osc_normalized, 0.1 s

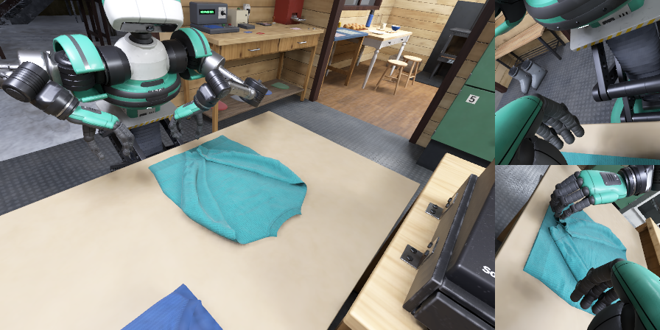R 379 -262 929, 18 0 -98, 24 97 5, 41, tips 15 19 125, 21 75 125, 4 75 125, -13 76 122, -28 78 110. L 354 -9 879, 0 0 -100, 85 53 0, 41, tips 15 -19 125, 21 -75 125, 4 -75 125, -12 -75 122, -28 -78 109. Base. Camera 985 -429 1331, -51 61 -61, 71 69 9

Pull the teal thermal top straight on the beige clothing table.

[0.000, 0.000, 0.000, 0.000, 0.000, 0.000, 0.14, 0.000, 0.000, 0.000, 0.000, 0.000, 0.000, 0.000, 0.000, 0.000, 0.000, 0.000, 0.000, 0.000, 0.000, 0.000, 0.000, 0.000, 0.000, 0.000, 0.000, 0.000, 0.14, 0.000, 0.000, 0.000, 0.000, 0.000, 0.000, 0.000, 0.000, 0.000, 0.000, 0.000, 0.000, 0.000, 0.000, 0.000, 0.086, 0.000, 0.000]
